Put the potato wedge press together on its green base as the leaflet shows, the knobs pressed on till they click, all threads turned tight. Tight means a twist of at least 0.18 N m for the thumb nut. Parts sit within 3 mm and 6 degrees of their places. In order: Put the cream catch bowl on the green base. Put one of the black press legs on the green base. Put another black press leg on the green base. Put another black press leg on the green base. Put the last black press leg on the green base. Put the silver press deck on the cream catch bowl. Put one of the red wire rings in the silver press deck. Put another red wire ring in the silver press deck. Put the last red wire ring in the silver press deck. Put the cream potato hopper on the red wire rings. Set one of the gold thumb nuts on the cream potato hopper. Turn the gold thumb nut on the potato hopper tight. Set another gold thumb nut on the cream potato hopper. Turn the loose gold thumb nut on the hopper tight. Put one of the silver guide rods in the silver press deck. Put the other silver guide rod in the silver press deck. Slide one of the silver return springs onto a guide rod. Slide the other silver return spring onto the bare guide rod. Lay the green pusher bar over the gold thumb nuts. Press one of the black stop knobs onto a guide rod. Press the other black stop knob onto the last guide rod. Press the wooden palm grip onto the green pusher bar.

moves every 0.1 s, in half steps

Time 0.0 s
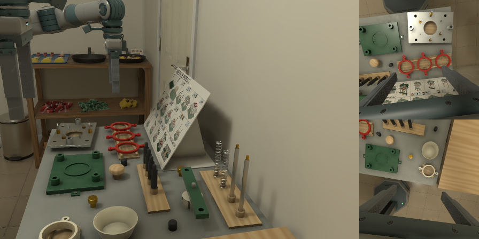C520 R421555406500600500527500404128e362477346 L443576532500600500473500596128e374521580

R497498502 L497498502
B503496500
B511487499
B521476497
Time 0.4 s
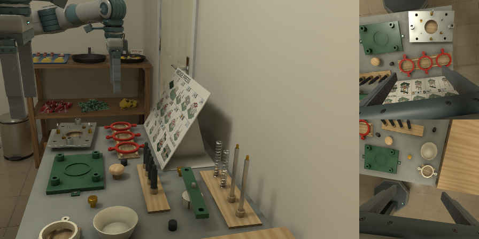C520 R422554405500600500527500404128e364477344 L444576531500600500473500596128e376521579

B530466496
B535459496
B536458495
B534461495
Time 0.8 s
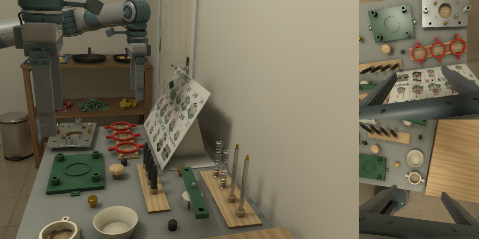C520 R444556388499600500525501403128e381477331 L468577514499600500475500597128e396522565

B528468496
L490494507 B518479498
B507491499
hold
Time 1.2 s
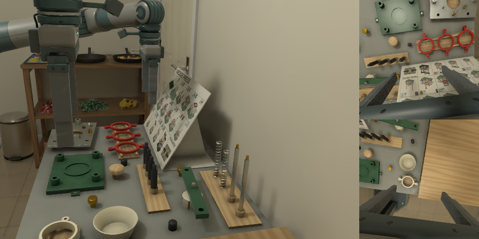C520 R452555381499600501524501403128e390476323 L477577507499600500475499597128e407521557

hold
hold
hold
hold
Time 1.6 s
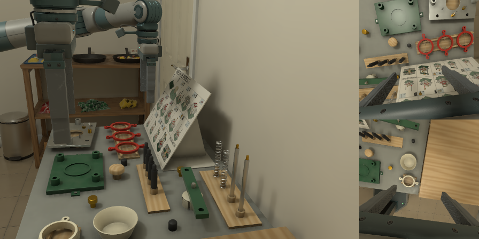C520 R451555382499600500524500403128e390477323 L475576507500600500475500597128e407521557

hold
hold
hold
hold
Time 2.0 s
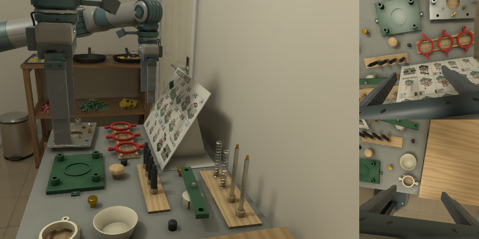C520 R451555382500600500524500403128e390477323 L475576507500600500475500597128e407521557

hold
hold
hold
R497496499
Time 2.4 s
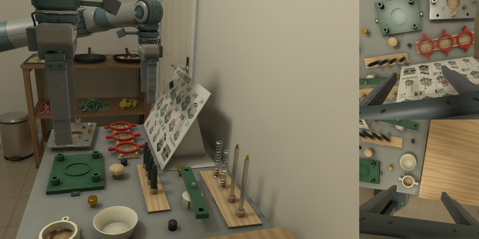C520 R451555382499600500524500403128e390477323 L476576507500600500475500597128e407521557

R497496495500502500500
R496496488502506499500
R496498481502508499500
R496498473503510498500
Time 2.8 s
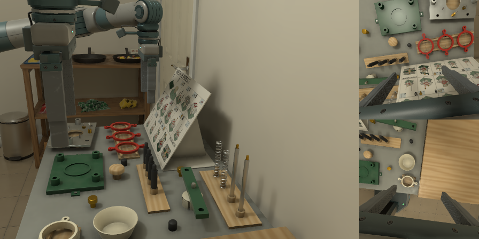C520 R451555379500600501521501402128e389478321 L475576507500600500475500597128e407521557

R496498469502512496500e483508483
R497498463502514496500e479508480
R496498459503516498500e477512477
R495500455505518497500e475520471
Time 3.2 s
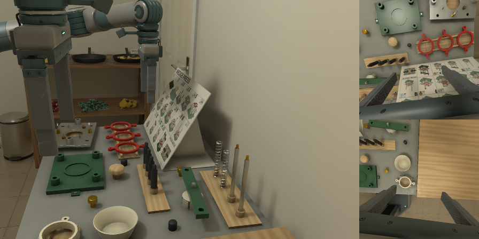C520 R451555374502600503514503401128e385480317 L475576507500600500475500597128e407521557

R493504451506520498500e472524466
R491508448506522498500e471528464
R490510446509524499500e469534463
R490514446509524499500 L497498502
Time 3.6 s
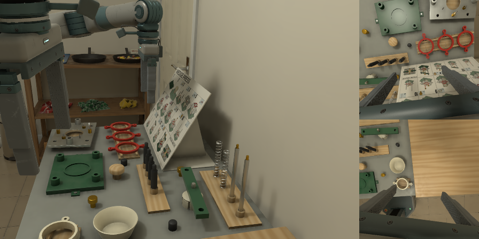C520 R450557363504600509498509400128e378486309 L475576507500600500475500597128e407521557

R488520447509524499500
R488526450510524500500e471548462
R488530455511526502500
R489534459513526501500
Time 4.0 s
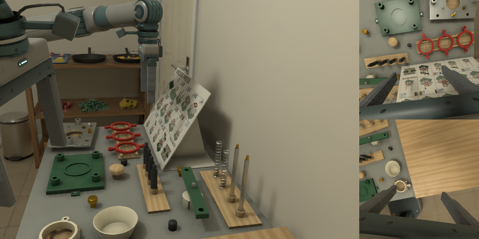C520 R448562354506599515483516403128e372495301 L475576507500600500475500597128e407521557

R488540465514524503500
R488546472514522503500
R491552480513522505500e491576470
R493554490513520505500e499580474
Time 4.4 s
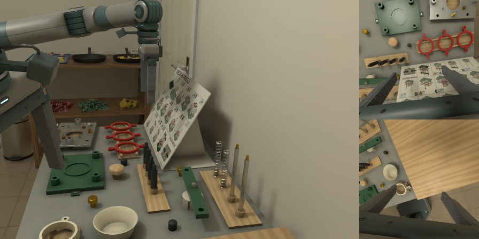C520 R447571349506597524469524408128e367509294 L475576507500600500475500597128e407521557

R496558501515518507500e507584478
R498558511515516507500e512586482
R500560522516514509500e520592486
R504558534516510509500e529592492
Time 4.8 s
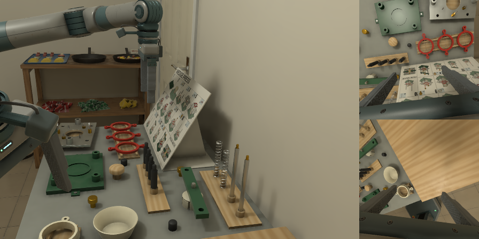C520 R447582351504594533458532415128e368523291 L475576507500600500475500597128e407521557

R506558544513508508500e540594499
R509556552511508509500e547590504
R510554556510506510500e551586511
R510552561507506510500e556578515
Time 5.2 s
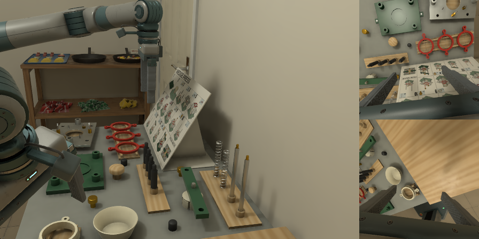C520 R449592360500592539453535419128e375538291 L475576507500600500475500597128e407521557

R513550564504504509500e561570521
R513544569502502511500e567558527
R514538570500502510500e572550533
R514534573497500509500e574540537
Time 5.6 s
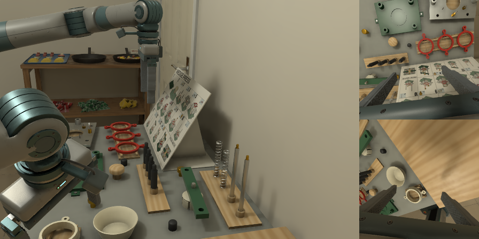C520 R452600372495591540449532420128e385549295 L475577507500600500475500597128e407522557

R515528575494500509500e577534542
R513524571492498506500e573524542
R513518569491498504500e572516545
R514514566488498504500e571508546
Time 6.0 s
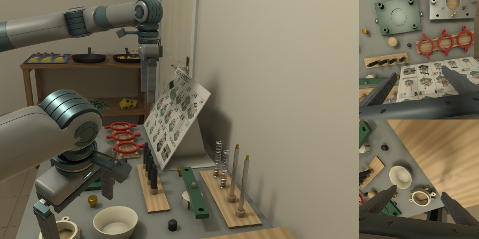C520 R455605385490593535449526418128e398554302 L476576507500600500475500597128e407521557

R514508563487498502500e569500547
R515504560486498500500e567490548
R514502556486498500500e562486547
R512500550484498499500e560480548
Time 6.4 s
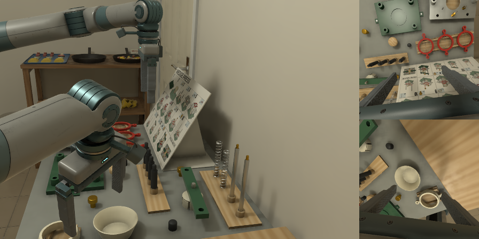C520 R458606395489596527449518416128e410552311 L476576507500600500475500597128e407521557

R513496544485498496500e553478546
R514494539484498494500e551472545
R514490534484498494500e547466543
R513490530484500494500e542468544
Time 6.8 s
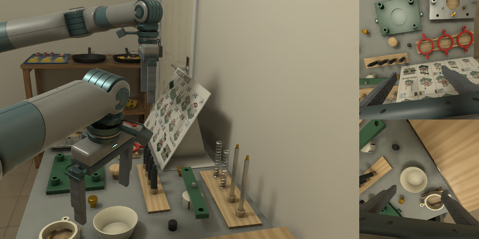C520 R461606402491598517451510413128e419547319 L475577507500600500475500597128e407522557

R513488525485500493500e537470540
R512486521485500493500e533470538
R510490518485500493500e528472534 Le504506495
R510488515488500494500e525470533
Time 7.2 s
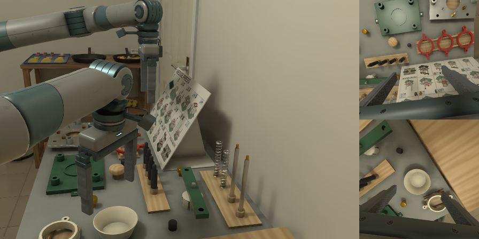C520 R464604405495599509451505413128e425542325 L475576507500600500475500597128e407521557

R509488513488500494500e521474527
R507488510491500494500e518476526
R506488508492500496500e516478523
R503492505495500496500
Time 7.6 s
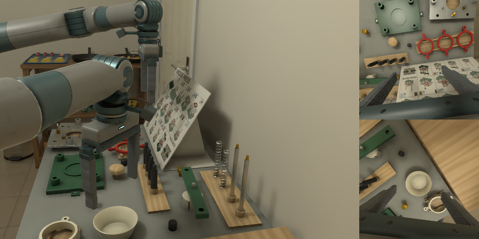C520 R465603407498600502451501413128e428537329 L475576507500600500475500597128e407522557

R503492505495500496500
hold
R499496503
hold
hold
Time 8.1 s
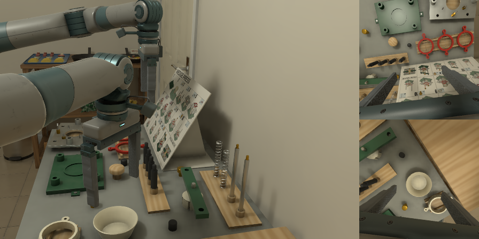C520 R466602407500600500451500413128e429536330 L475576507500600500475500597128e407522557

hold
hold
R497496502
hold
hold
R497496502
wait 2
R497516502
R497538502
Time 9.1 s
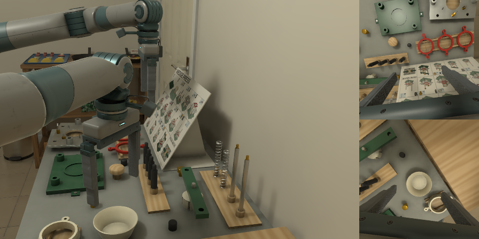C520 R466602408500600500451500413128e429536330 L475576507500600500475500597128e407522557

R497564499499502498500
R497576499
R497572499e505530504
R497556499e505522507
